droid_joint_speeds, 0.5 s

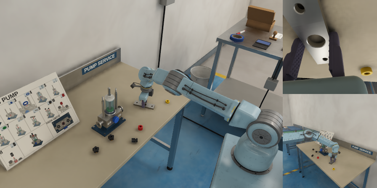R joints 10 84 -44 50 -107 -73 -35, 674 -297 796, -1 1 -100, 13 -99 -1, 40. Torso joints 595. Base. Camera 220 840 1752, 32 -74 -59, -90 -42 5

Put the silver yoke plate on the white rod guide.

[-0.01, -0.04, -0.01, 0.02, 0.00, -0.02, 0.02, 0.59, 0.000, 0.000, 0.000, 0.000]
